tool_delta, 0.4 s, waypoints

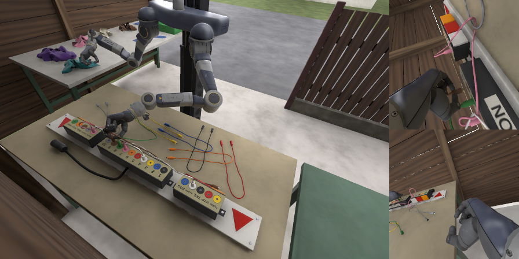R -640 561 1151, 57 57 -59, -71 0 -70, 11, tips 18 28 107, 18 66 108, 6 44 74, -9 40 66, -21 39 59. L -326 593 528, -15 39 -91, 99 3 -16, 1, tips 18 -35 106, 18 -58 108, 7 -45 63, -10 -43 56, -22 -42 51. Base. Camera 1482, 4 70 72, 100 -6 0

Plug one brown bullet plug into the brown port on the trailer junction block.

R500500500500500500501t500499500i500500500m499500500r500500500l500500500 L506500502501496499499t500495498i501505498m500501501r500500500l501501501 B500500500
